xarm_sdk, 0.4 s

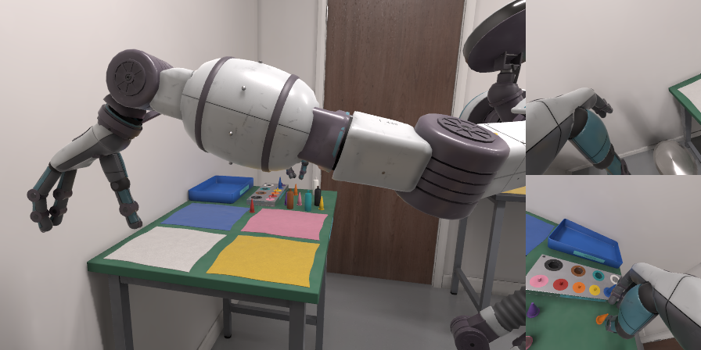R 766 -396 93, -1 1 -100, 91 -41 -1, 25, tips 21 35 153, 30 80 154, 5 80 155. L 954 610 216, 0 0 -100, -98 -20 0, 119, tips 21 13 152, 30 -130 154, 6 -130 154. Base. Camera 535 1078 413, 25 -95 -21, -97 -25 0
right.set_servo_cartesian([766.2, -396.2, 92.9, -179.4, -0.2, 65.6])
right.set_gripper_position(176)
right.move_thumb(21.1, 35.3, 153.0)
right.move_index(29.8, 80.2, 154.4)
right.move_middle(5.4, 80.3, 154.8)
left.set_servo_cartesian([954.4, 609.5, 215.8, 179.9, 0.1, -78.5])
left.set_gripper_position(850)
left.move_thumb(21.4, 13.5, 151.9)
left.move_index(29.9, -129.6, 153.6)
left.move_middle(5.8, -130.1, 154.5)
base.move(0.0, 0.0, 0.0)

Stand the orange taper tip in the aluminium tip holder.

right.set_servo_cartesian([767.1, -396.3, 87.6, -179.4, -0.1, 65.7])
right.set_gripper_position(178)
right.move_thumb(21.1, 34.9, 153.0)
right.move_index(29.7, 79.7, 154.4)
right.move_middle(5.9, 79.8, 154.8)
left.set_servo_cartesian([954.3, 609.7, 215.7, 179.9, 0.1, -78.5])
base.move(-0.1, -0.1, 0.0)
